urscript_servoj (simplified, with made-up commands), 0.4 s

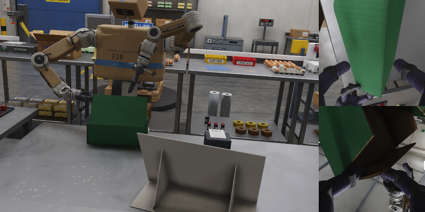R joints 52 52 -114 106 44 18 -43, 387 -105 197, 49 87 9, -86 50 -13, 23, tips 0 -19 146, 0 21 147. L joints 123 18 -115 115 -46 6 11, 395 59 255, 24 -33 -91, 97 6 23, 64, tips 0 40 146, 0 -40 146. Torso joints 545. Base. Camera 2029 283 693, -95 -4 -30, -6 100 6
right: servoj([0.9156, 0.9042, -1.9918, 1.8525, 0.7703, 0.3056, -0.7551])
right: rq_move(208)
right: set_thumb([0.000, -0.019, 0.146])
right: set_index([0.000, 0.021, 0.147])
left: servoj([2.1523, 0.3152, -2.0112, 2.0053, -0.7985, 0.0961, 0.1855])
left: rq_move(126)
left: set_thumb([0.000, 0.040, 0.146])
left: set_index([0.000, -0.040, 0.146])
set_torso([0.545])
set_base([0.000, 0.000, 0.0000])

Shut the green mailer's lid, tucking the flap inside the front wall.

right: servoj([0.9154, 0.9066, -1.9941, 1.8607, 0.7727, 0.2945, -0.7738])
right: rq_move(238)
right: set_thumb([0.000, -0.011, 0.143])
right: set_index([0.000, 0.007, 0.142])
left: servoj([2.0545, 0.2544, -2.0407, 1.9513, -0.7734, 0.0022, 0.1653])
left: rq_move(125)
left: set_thumb([0.000, 0.041, 0.146])
set_base([0.000, 0.000, 0.0002])
